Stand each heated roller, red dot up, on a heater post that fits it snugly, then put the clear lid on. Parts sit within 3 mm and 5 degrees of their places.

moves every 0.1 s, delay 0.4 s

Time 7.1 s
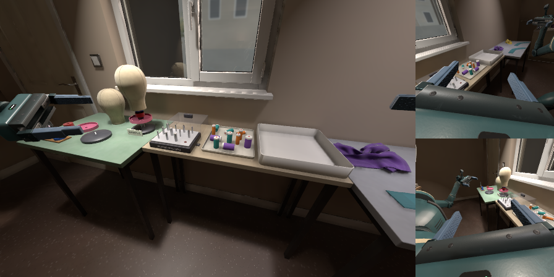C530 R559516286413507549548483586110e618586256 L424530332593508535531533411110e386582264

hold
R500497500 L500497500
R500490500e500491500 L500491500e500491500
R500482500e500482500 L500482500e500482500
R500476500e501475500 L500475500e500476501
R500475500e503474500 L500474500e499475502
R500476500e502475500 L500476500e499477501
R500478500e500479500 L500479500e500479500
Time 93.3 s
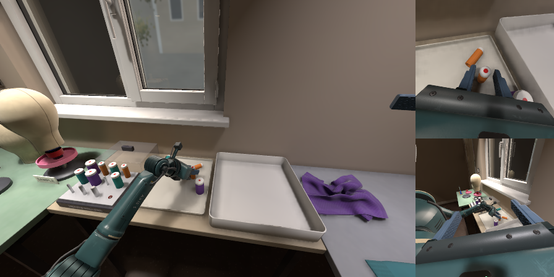C530 R559516286413507549548483586110e618586256 L484611369547564560579500438035e426603274

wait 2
L495497498
L488492496500498500500
L474482492500495500500
L462475489500493500500e480500492
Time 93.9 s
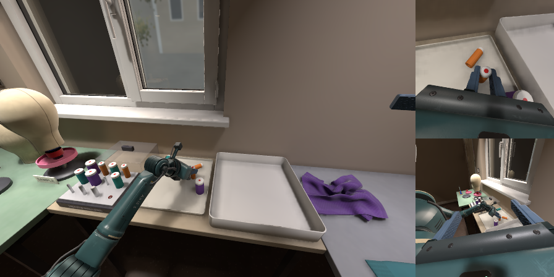C530 R559516286413507549548483586110e618586256 L484611369547564560579500438021e426603274

L456470487500493500500e477499491
L455470486500493500500e476496492
L455469486500492500500e476494493
L454469486500492500500e476492494
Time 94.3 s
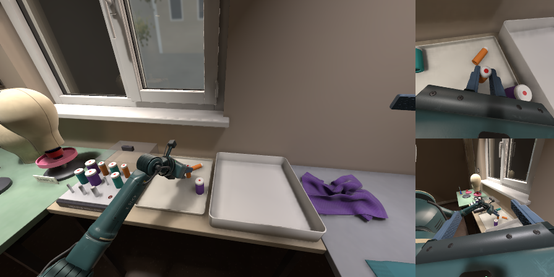C530 R559516286413507549548483586110e618586256 L477606367545564563581500442021e423603272

L454470486499492500500e476491494
L453471486500492500500e476490493
L451478485500491500500e476493488
L448486484500491500500e476496483
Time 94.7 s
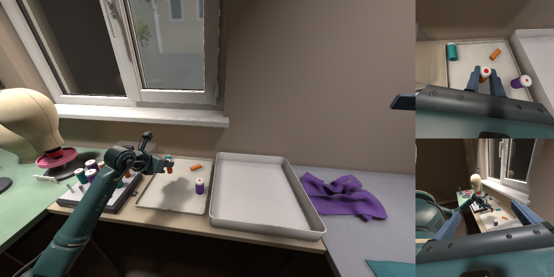C530 R559516286413507549548483586110e618586256 L458594361538564567587500451021e413602269

L446494484499491500500e477498478
L445498484500491500500e478498475
L446500483500491500500e480498472
L446501483500490500500e482498473
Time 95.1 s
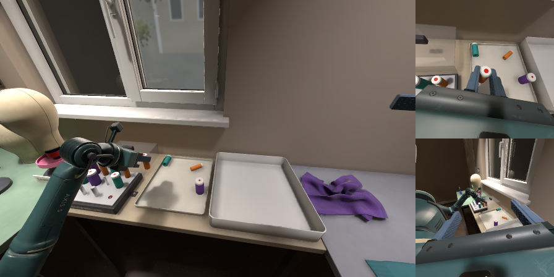C530 R559516286413507549548483586110e618586256 L438583355529564571593500462021e403599265

L447500484500490501500e484497475
L452501485500492501500e487497478
L465500489500494500500
L480500494499496500500
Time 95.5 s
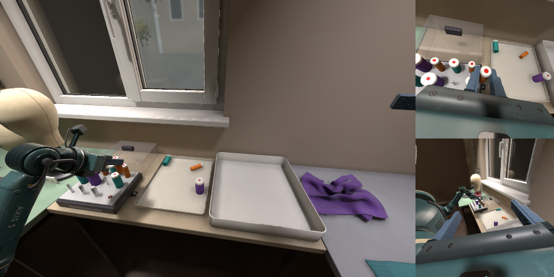C530 R559516286413507549548483586110e618586256 L415582348520564574597500474021e393598255

L492500498
hold
hold
L500500500
